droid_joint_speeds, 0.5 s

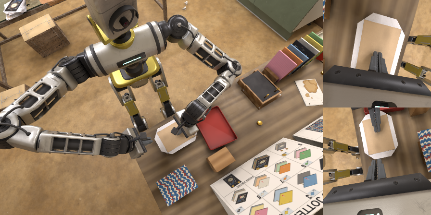R joints 118 43 -127 116 -56 39 -46, 387 -72 108, -2 53 -85, 100 9 3, 4. L joints 56 37 -60 114 74 -87 163, 396 68 54, 3 -34 -94, -99 -10 1, 1. Torso joints 371. Base. Camera 551 -19 806, -38 8 -92, 40 91 -8

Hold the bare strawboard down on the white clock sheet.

[0.16, -0.54, 0.03, 0.52, -1.43, 0.06, 1.84, 1.00, -0.39, 0.37, 0.26, 0.07, 0.31, 0.63, -0.48, 1.00, 0.000, 0.000, 0.000, 0.000]
